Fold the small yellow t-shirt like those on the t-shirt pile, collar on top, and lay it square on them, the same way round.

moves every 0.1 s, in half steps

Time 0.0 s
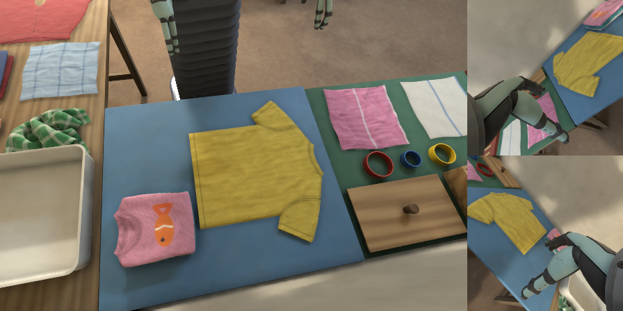C567 R467608373500600500528500404081t513490603i518589604m503590605e434615441 L558604396500600500472500596081t513510603i518411604m503410605e541614466

R500498502 L500496502
Re493500495
Re482502489 L498498502
R498496502
hold
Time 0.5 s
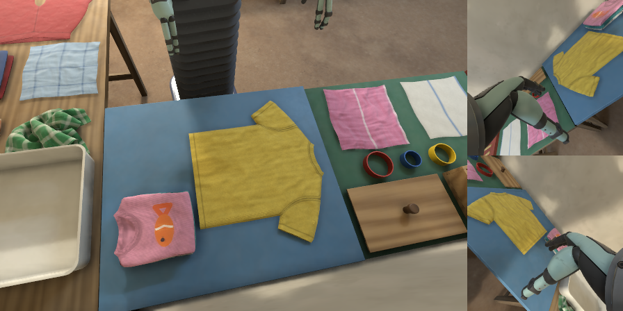C567 R467608373500600500528500404081t513490603i518589604m503590605e432615439 L558604396500600500472500596081t513510603i518411604m503410605e541614466

hold
hold
B505501498
B517502493
B531504488
B543505483
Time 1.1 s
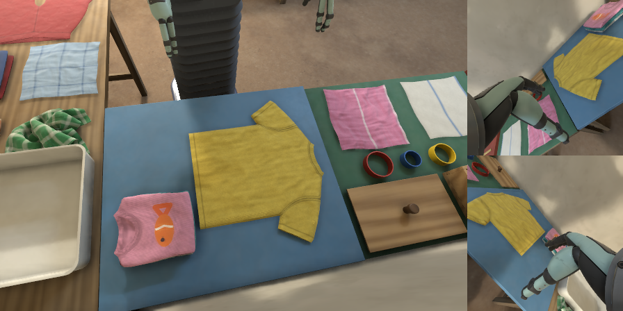C567 R467607369500600499527499404081t513490603i518589604m503590605e434615434 L558603390500600499474501596081t513510603i518411604m503410605e544614458

B552506480
B556507478
B555507478
B550506480
B541505484
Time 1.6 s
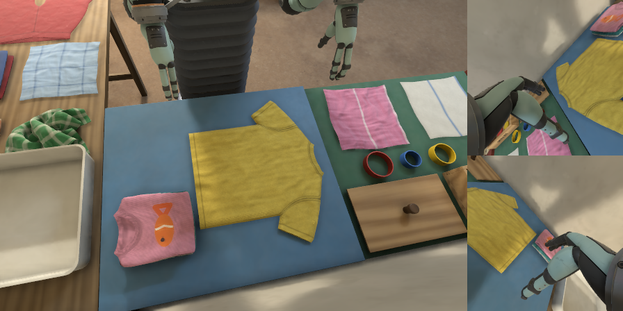C567 R471609339500600501519501402081t513490603i518589604m503590605e442615410 L563605353500600501481499598081t513510603i518411604m503410605e553614425

B529503488
B514501494
hold
hold
hold
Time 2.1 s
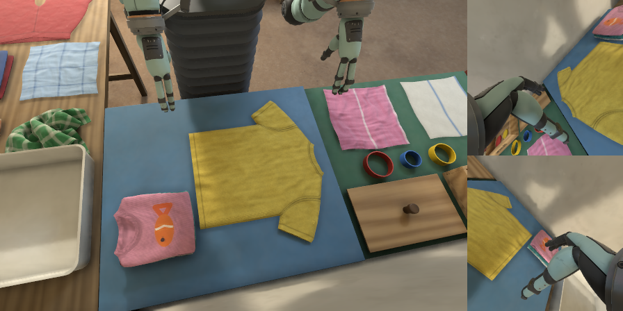C567 R470608334500600500517500401081t513490603i518589604m503590605e443616404 L562604346500600500483500599081t513510603i518411604m503410605e554614417

hold
hold
hold
hold
hold
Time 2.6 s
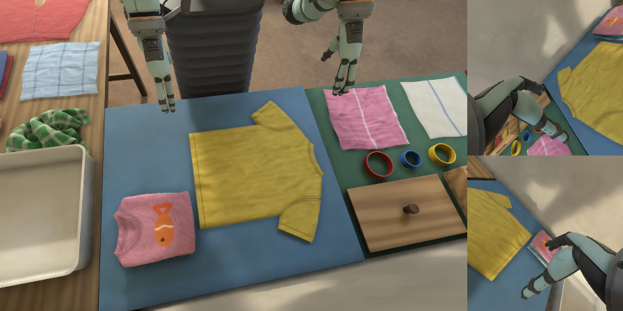C567 R470609333500600500517500401081t513490603i518589604m503590605e443615403 L563604345500600500483500599081t513510603i518411604m503410605e555614416

hold
hold
R500504500e488506491 L500502500e516504501
R500516498e471518483 L500516498e540514504
R498530500e461532478 L500530500e552528507
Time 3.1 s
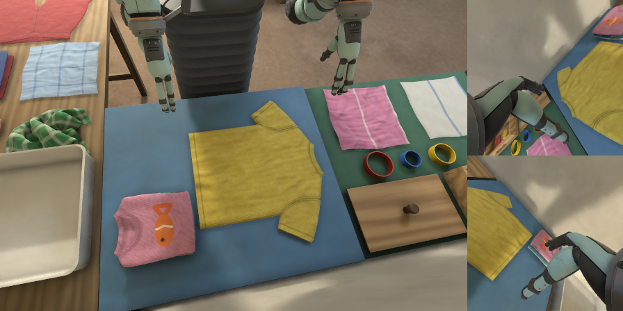C567 R470610333500600500517500401081t513490603i518589604m503590605e440617402 L563606345500600500483500599081t513510603i518411604m503410605e559615417

R498540502e459540476 L500540502e556536507
R498548502e453544476 L500550502e546540508
R500550502e457542478 L500550502e522544505
R500542502e471540481 L498542502e504546498
R498536502e481538481 L498536502500500500500e498544494
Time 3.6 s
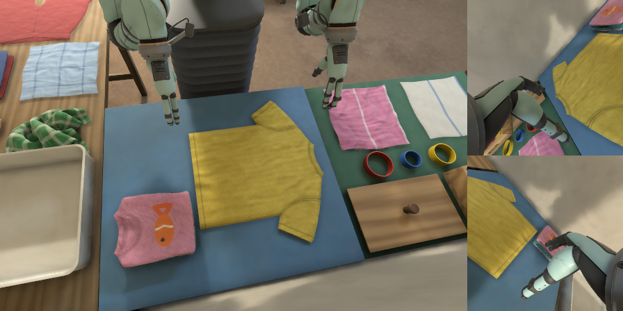C567 R470624333500600500517500401081t513490603i518589604m503590605e428629396 L563620345500600500483500599081t513510603i518411604m503410605e568627419

R498536502502500500500e481538481 L498536502e498544492
R500538502e477536479 L500538502e510542495
R500536502e479538479 L500536502e520540495
R500536502e477536479 L500536502500500500500e522538495
R500536502e483538483 L500536502e512540495
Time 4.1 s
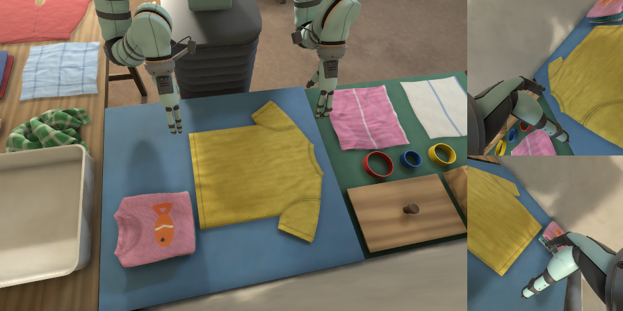C567 R470635333500600501517501401081t513490603i518589604m503590605e422639391 L563631345500600501483499599081t513510603i518411604m503410605e571638418

R498534502e497542490 L500532502e502542492
R498524502e512546493 L498524504e497544484
R500510502498500500500e522540493 L500512504e493534480
R500500502498500500500e514518497 L500500502
Re502502500
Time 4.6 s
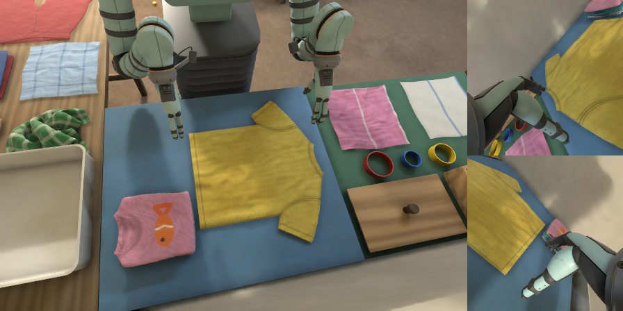C567 R470641333500600500517500401081t513490603i518589604m503590605e425649389 L563637345500600501483499599081t513510603i518411604m503410605e570648414

hold
hold
hold
R502506500500494500500t500505501i500495501m500495500 L494506506500502500500t500495501i500505501m500505500
R504510500500488500500t500510501i500490501m500489500 L489512511498504500500t500490501i500510501m500511500
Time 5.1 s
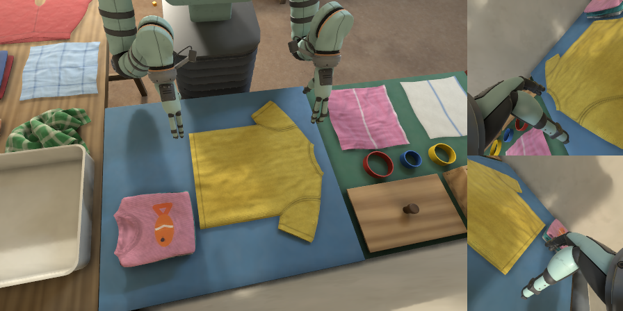C567 R470641333500600500518500402081t513491604i518588605m503589605e423648389 L562637346500600501484499599081t513509604i518412605m503411605e570648415

R506512502500484500500t500511501i500488501m500488500 L485516515498506500500t500489501i500512501m500512500
R506514504500480500500t500513500i500488500m500488500 L483518517500506500500t500487500i500512500m500512500
R506518504500478500500t500512500i500489500m500488500 L481520519500506500500t500488500i500511500m500512500
R508520502500478498500t500511500i500489500m500488500 L481522521500508500500t500489500i500511500m500512500
R510520501500476498500t500505500i500497500m500498500 L479524521500508500500t500495500i500503500m500502500
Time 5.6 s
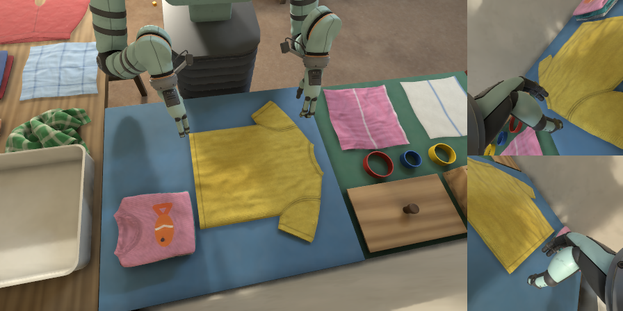C567 R472646334500600500536500407048t513509605i518569606m503570605e414646387 L558643350500600500490500600048t513491605i518431606m504430605e571649424

R510522503500474498500t501516498i500491499m500495499 L479526521500508500500t501484498i500509499m500505499
R510522503500474500500t500503500i500498500m500498500 L477528523500508500500t500497500i500502500m500502500
R510522503500472500500t500508499i500493499m500495499 L477528525500510502500t500492499i500507499m500505499
R510522503500472498500t499495500i500502500m500499500 L477528525500510502500t499505500i500498500m500501500
R510524503500474498500t500496500 L479528523500508500500
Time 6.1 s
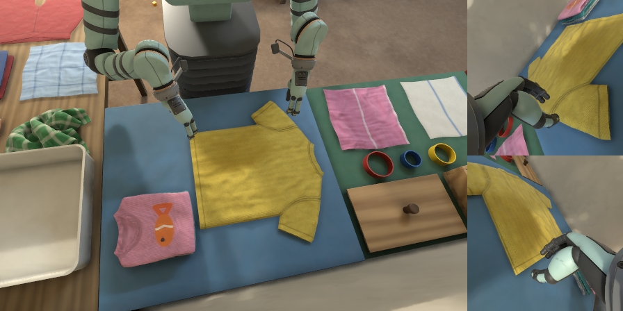C567 R475653334500600500559500419033t513518604i518562605m504565605e406643387 L551651356500600500498500600033t513482604i518438605m504435605e573650435

R510522503500474500500 L479528523500508500500
R508522502500474500500 L479526523500508500500
R508520502500476500500 L479524521500508500500
R508518502500476500500 L479524521500508500500
R508518502500478500500 L481522519500508502500
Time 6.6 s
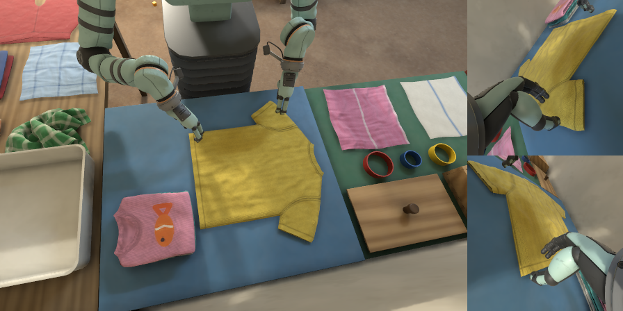C567 R478659334500600500576500435040t513513604i518565605m503565605e403642386 L546659362501600500506500600040t512487604i518434605m504435605e574649444

R508516502500480498500 L483518517500506502500
R508512502500482498500 L485516515500506500500
R506510502500486500500 L487514513
L494506508500502500500
L500500504
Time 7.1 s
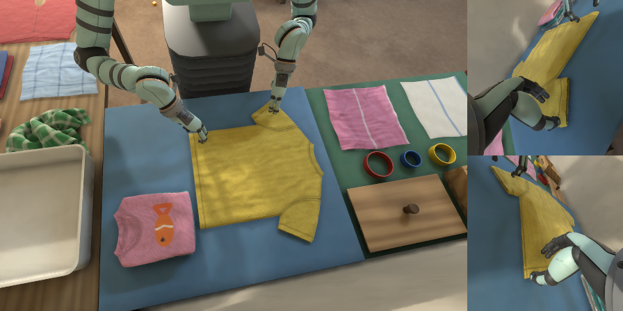C567 R480663334500600500585500447040t513513604i518565605m503565605e402641385 L542663365500600499510501599040t512487604i518434605m504435605e574648449

hold
L500498502
hold
hold
L500496502
R500496502
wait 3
R500502502 L498502500
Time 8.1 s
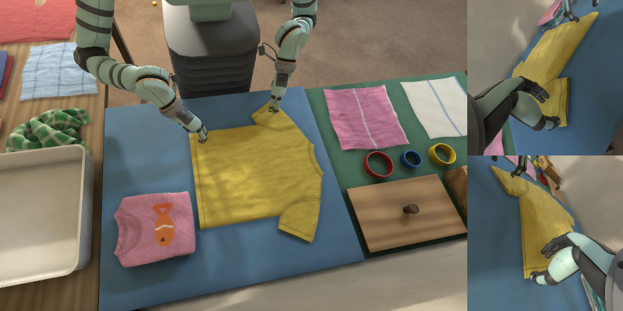C567 R479663334500600500585500447040t513513604i518565605m503565605e402641385 L542663365500600500510500599040t512487604i518434605m504435605e574648449

R502506502 L498506500
R502510500 L500510500
R502512500 L500512500
R502512500 L500512500
R502512500 L500512500
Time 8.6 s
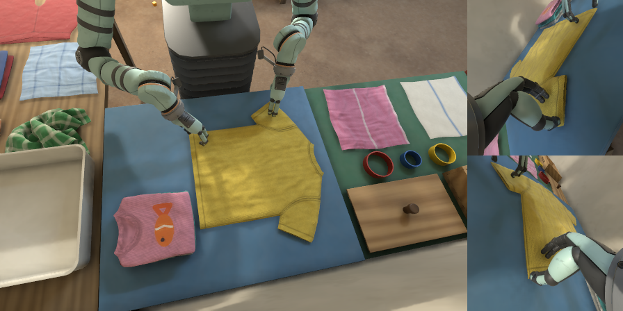C567 R480667334500600500585500447040t513513604i518565605m503565605e402641386 L542667364500600500510500599040t512487604i518434605m504435605e575648450

R502512500 L500512500
R502508502 L500508500
R502502502
R500502502 L498500502
Lt500500501m500500501
Rm500501501 Lt501500501
Rt500503501i500498501m500498501 Lt501497500i500503500m500502500
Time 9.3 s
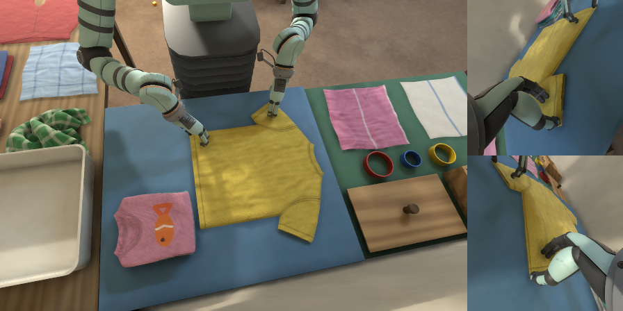C567 R480668334500600500585500447039t513513604i517565605m503565605e403642387 L542668364500600499510501599040t512487604i518435605m503435605e575648450

R500502500t500505500i500496500m500496500 L500500500t501495500i500505500m500505500
R502502498i500495500m500495500 L500500498
R504502498t500505500i500494500m500495500 L500500496t500495500i500505500m500505500
Rt500504500m500496500 L498500496t500496500i500504500m500505500
R502502500t500504500i500495500m500496500 L498500496t500496500i500504500m500505500
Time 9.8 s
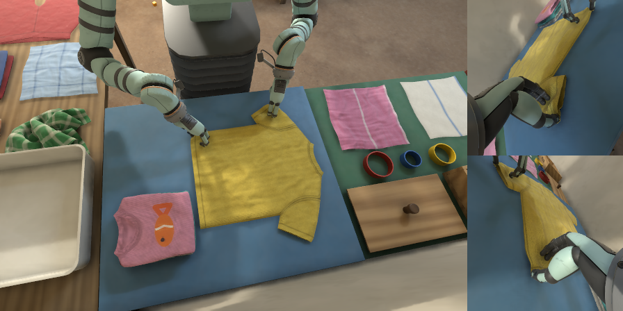C567 R481668333501600500585499447029t513518604i517560605m503559605e404642386 L542668363500600499510501599029t513482605i518440605m504441605e575648449

R502502498t500504500i500494500m500496500 Lt500496500i500504500m500505500
R502502498t500504500i500494500m500496500 L500500498t500495500i500504500m500505500
Rt500504500i500494500m500496500 L500500496t500495500i500504500m500505500
R502502500t500504500i500494500m500496500 L498500496t500495500i500504500m500505500
R502502498t500504500i500494500m500496501 L498500496t500495500i500504500m500505500
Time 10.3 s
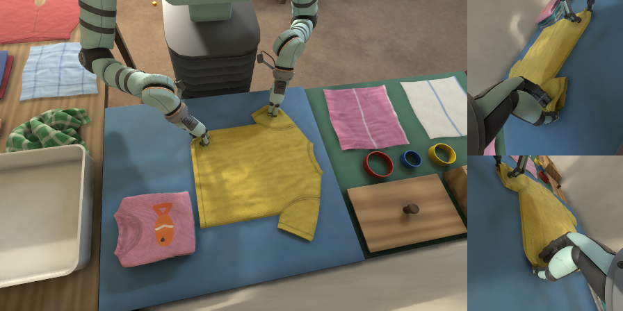C567 R482668333500600500585500447017t513523605i517553606m503554605e405642385 L542668362500600499510501599017t512477605i518446605m504448605e574648448

R502504498t500504500i500494500m500496501 Lt500495500i500504500m500505500
R502504500t500505500i500493500m500495500 L500500498t500495500i500504500m500505500
R500504500t500505500i500493500m500495500 L500502496t500494500i500505500m500505500
R500504500t500505500i500493499m500494500 L500502496t500494500i500505500m500505500
R500504500t500505500i500492498m500495500 Lt500494500i500505500m500505500
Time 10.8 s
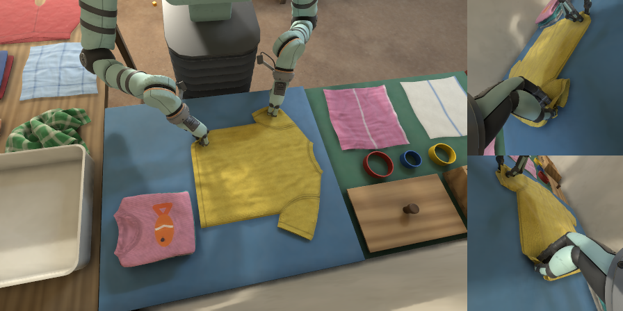C567 R483668332501600500585499447004t513530605i517545606m504547606e406642384 L542668361500600499510501599005t512471605i517452605m504454605e574649447

Rt500505500i500493498m500494500 L500502500t500494500i500505500m500505500
Rt500506500m500495500 Lt500493500i500505500m500505500
Rt500502499m500494499 Li500506499m500506499
Rt501511496i499493497m500497498 Lt501497498i500507498m500502499
Rt502524490i498485493m501493496 Lt502482494i499510496m500506497
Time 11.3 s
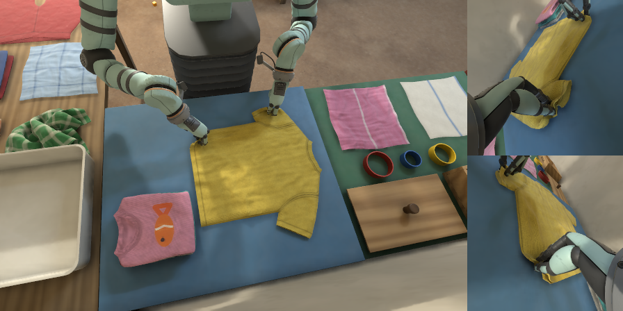C567 R484668332500600500585500447000t513530605i518542605m503541606e406642384 L541668361500600499510501599000t512469606i518457606m503458606e574649447

Rt504535483i497478488m501490494 Lt504467486i498518491m501511494
Rt505537480i496476486m501488493 Lt505458479i497524487m502514492
hold
hold
hold
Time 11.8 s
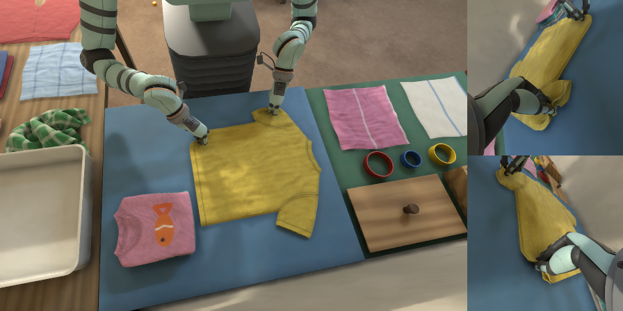C567 R483668332500600500585500447000t513532605i519542605m503541605e406642384 L541668361500600499510501599000t512466606i518456606m503460605e574649447

R500498500 L502486496
R500492498502502500500 L502468492
R500488496502504500500 L501462490502498500500
R498486498502506500500 L501464490
R498486498502506500500m501490494 L503468488502498500500
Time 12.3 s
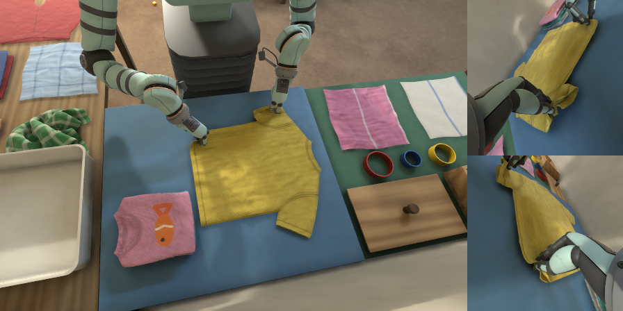C567 R483666331500600502583501444000t513532605i519542605m503540605e406642383 L542661358500600501509499600000t512466606i518456606m503460605e572650441

R500486498504508500500 L503468486504496502500
R502488496504510502500e514502497 L503470484504494500500
R502488494504512502500 L503474480504494500500
R500488494504514502500 L503476478506494500500
R500490494506516502500 L503476478506494500500
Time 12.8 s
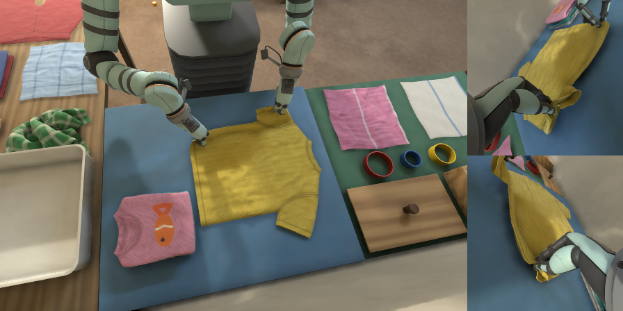C567 R484663329499600506576505435000t513533605i519542605m504540605e409642382 L543654353499600506504494600000t512466606i518456606m503460605e567651430

R500490492506516502500 L503476476506494500500
R500490492506516502500 L503478474506492500500e499494450
R500490492506518502500 L505482474506492500500e517488449
R502490492506518502500 L505482472506492500500e521484449
R502492492506520504500 L506484470508492500500m502512493e517482449
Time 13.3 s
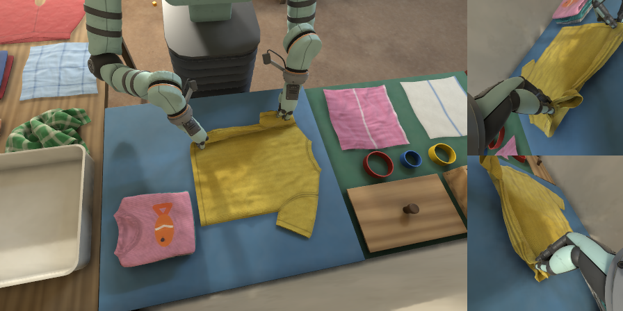C567 R484662327498599512564511424000t513533605i519542605m504540605e413642379 L544649345498599512497488599000t512466606i518456606m503460605e567649417

R501492490508520504500 L506484470508490498500e504484452
R501492490508520504500 L506486470506490498500e494488456
R501494490508520504500 L504488468508492500500e502484456
R503494490506520506500 L506492468508492500500e514478457
R502494492506520506500 L506492470506490500500e510480462
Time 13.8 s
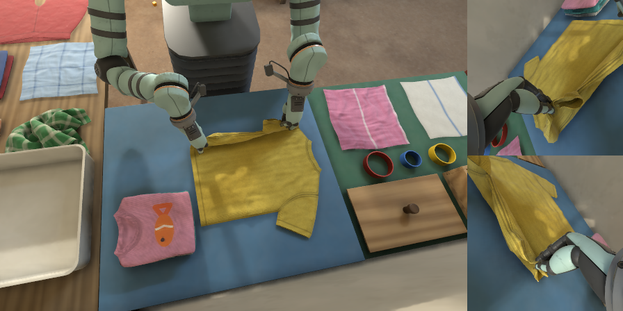C567 R484660324497598520547519414000t513533605i519542605m504540605e419641376 L546647336497598520488480597000t512466606i518456606m503460606e568644405

R500496496504512504500 L503494482504494500500
R500496500 L500496496
hold
hold
hold
hold
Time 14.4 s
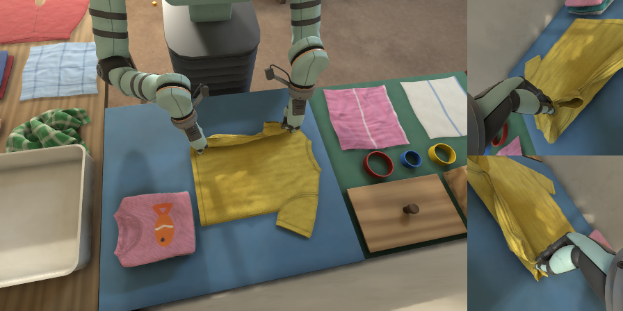C567 R484660323496598521544521413000t513533605i519542605m504540605e420641375 L546647335496598521487479597000t512466606i518456606m503460606e568643402

hold
hold
R500496496504510502500 L503496488504496500500
R500496492506518504500 L505496472508492498500
R503498490508520506500 L506500466508490498500
R503498490508520508500 L504500468508490498500
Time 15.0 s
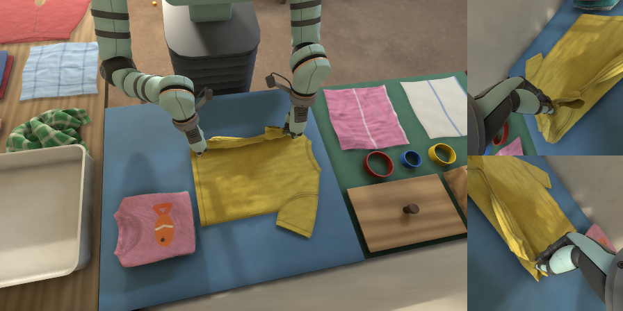C567 R485660322496597526535526410000t513533605i519542605m504540605e424640373 L547647330496597525482474595000t512466606i518456606m503460606e567641397

R501496490506520508500 L504502470508492498500
R500498492506520506500 L506504470506492498500
R500498492506520506500 L506506470506492498500
R500498492506518508500 L505506472506492498500
R502500492506516508500e515486481 L503508474506492498500
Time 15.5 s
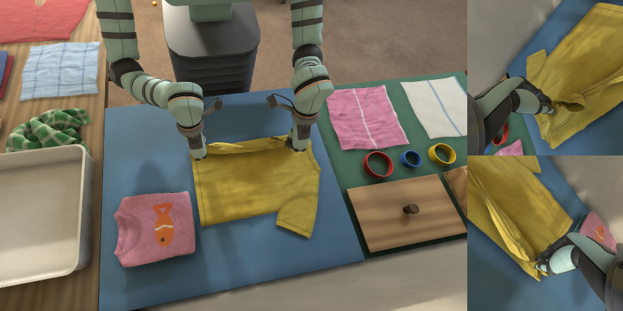C567 R485661319495594533515533407000t513533605i519542605m504540605e431639371 L548649321495594532474467591000t512466606i518456606m503460606e565636389

R502502492506516508500e503482474 L503512474506492498500
R500502494506516506500e507486480 L503512476506494498500
R498502494504514506500 L503514478506494498500
R500502494504512506500e511490489 L505516480504494498500
R500502496504512506500 L503518482504494500500
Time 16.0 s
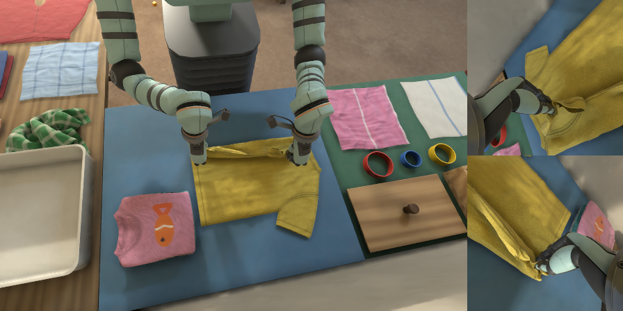C567 R485662317493592538500538408000t513533605i519542605m504540605e433636366 L550654314494592538468462587000t512466606i518456606m503460606e565632383

R500504496504510504500e503486484 L503520484504496500500
R500504496502510504500 L503520484502496498500
R500504496502508504500e501490488 L503522486502496498500
R500506498502506502500 L503526490
R498506498502504502500 L500530492500498500500
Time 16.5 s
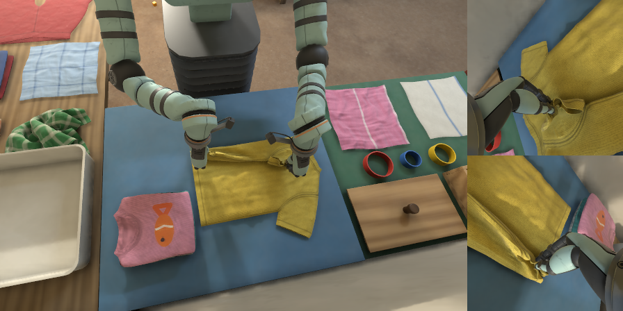C567 R485664315493591541491541409000t513533605i519542605m504540605e434634364 L550661309493591541465459584000t512466606i518456606m503460606e566629381

R500506500 L500530494
R500504502 L500516498
L500502502
hold
hold
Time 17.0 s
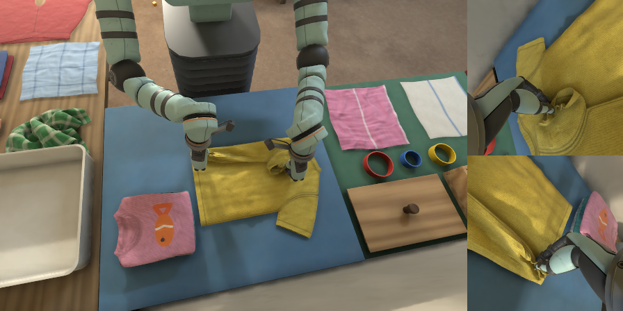C567 R485666315493591542490541409000t513533605i519542605m504540605e434634364 L550665308493591541464459584000t512466606i518456606m503460606e566629381

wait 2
R500496500t504530484i496480489m501493495 Lt505466483i497521489m501509494
R500494500498502500500t501512494i498496497m500506499 L500496500t502486494i499506497m500496499
R500494500t500489500i500516501m500519501 L500494500t501511499i499487500m500482500
R498494498498502500500t500480500i500521500m500523501 L500494498498500500500t500519499i499481499m500480500
R498494498496502502500t501477500i499522499m500520500 L500494498496500498500t500524498i499480498m501483499
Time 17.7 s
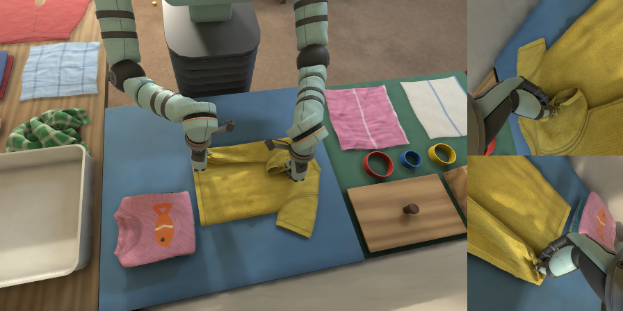C567 R485665314493591541489540409014t513527604i518553606m503555605e434634363 L551665308493591541464460584011t513471605i518447606m503447605e566629380

R498494498496502502500t500486500i499512499m500510500 L500494498496500498500t500516499i500487499m500488499
R498494496496504500500t500496500m500503500 L500494496494500500500t500507500i500495500m500494500
R498494494494504500500 L500494496494500500500i500500501
R500496496494504500500i500499500 L500496496494500500500
R500496496494504500500 L500496494494500500500t500499500
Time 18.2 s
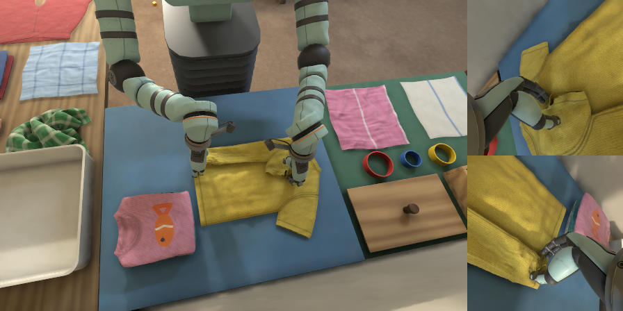C567 R485665312494593537486536408038t513514605i517565605m503564605e434633363 L551665306494593536464464586038t512486605i518436605m503435605e567629381

R498496494492504502500 L502494494494500498500
R496494492492504502500 L502494494492500498500m500501500
R494494492490504499500 L503494490490500499500
R495496490488504499500 L505494488488500497500
R495496488486506499500 L505494488486500497500
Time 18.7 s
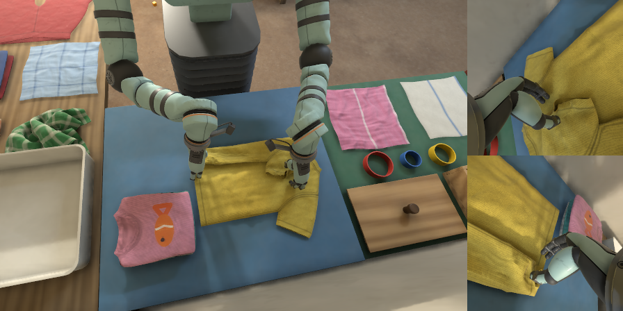C567 R484664309495596529482528406037t513515605i517564605m503564605e432633363 L552664303495596528463472589037t513486604i518436606m503436605e568628381

R495496486486506499500 L503496488486500497500
R495496488486506499500 L505494486486500497500
R497494486486506499500 L505494486486500499500
R499496486488508499500 L503494486488500499500
R499496488488508499500 L503494486488500497500
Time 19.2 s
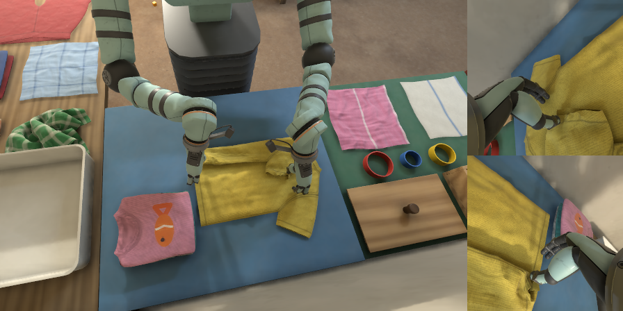C567 R484664304497599517476516404037t513515605i517564605m503564605e430633362 L553664298497599516463484591037t513486604i518436606m503436605e570629382

R501492488488508499500 L503492488490500497500
R503490488490508497500 L503490490490500499500
R503486488492508498500 L503486488490500499500
R503480488492508500500 L503484488492500498500
R505474488492508500500 L503480490492500498500
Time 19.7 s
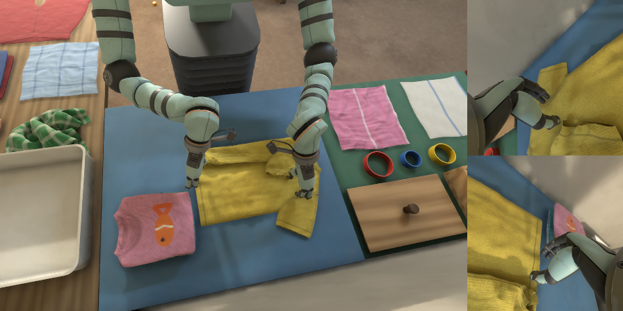C567 R484661300499600508468507405037t513515605i517564605m503564605e432632361 L554661294499600508463492592037t513486604i518436606m503436605e571628382

R507472488492508500500 L503478490492500498500
R507468488492510500500 L501476488492500500500
R507466488492510500500 L501474488494500500500
R509464488494510500500e519484487 L503472490494500500500
R507466488494510500500 L500472492494500498500
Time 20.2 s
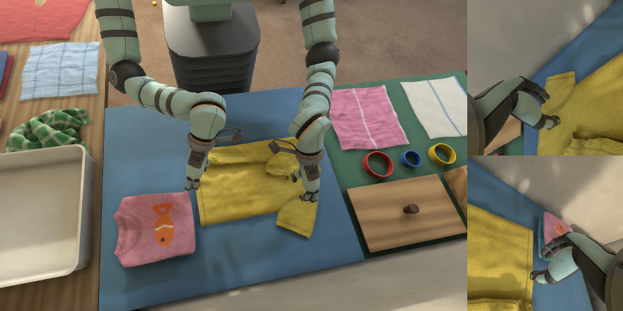C567 R486653296500600502460501408037t513515605i517564605m503564605e437629359 L555655290500600501463499593037t513486604i518436606m503436605e572626380

R504478494 L500482496
L500492500
hold
L498496502
hold
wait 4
